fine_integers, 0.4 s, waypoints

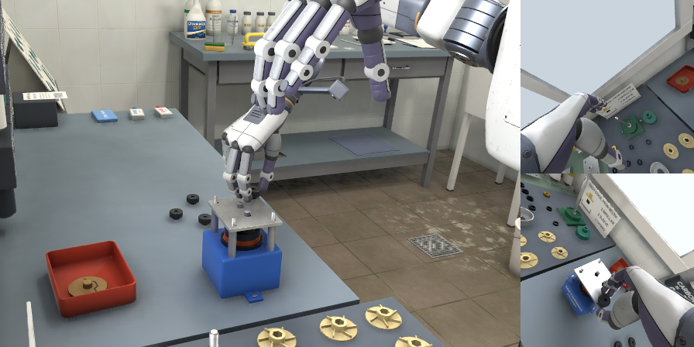R 482 -226 139, 0 0 -100, 91 41 0, 29, tips 15 25 125, 24 69 126, 6 69 126, -10 40 66, -21 39 59. L 572 116 391, 0 0 -100, -100 0 0, 96, tips 15 12 123, 21 -106 124, 4 -106 125, -13 -107 122, -28 -104 102. Base. Camera 819 528 505, -39 -84 -38, -92 39 6
48204,-22569,13938,17068,26363,43,2921,1486,2470,12454,2411,6905,12607,647,6876,12560,-993,4022,6571,-2103,3869,5932,57214,11621,39066,22213,-22204,8,9600,1509,1199,12309,2107,-10566,12423,400,-10620,12530,-1251,-10689,12155,-2812,-10438,10221,0,0,0

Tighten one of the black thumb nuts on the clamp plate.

48099,-22576,13963,17364,26168,54,508,1486,3070,12454,2420,5936,12523,648,6145,12569,-996,4027,6588,-2072,3871,5931,57211,11601,39072,22211,-22207,9,9600,1509,1199,12309,2107,-10566,12423,399,-10620,12530,-1252,-10689,12154,-2813,-10438,10221,1,-12,1
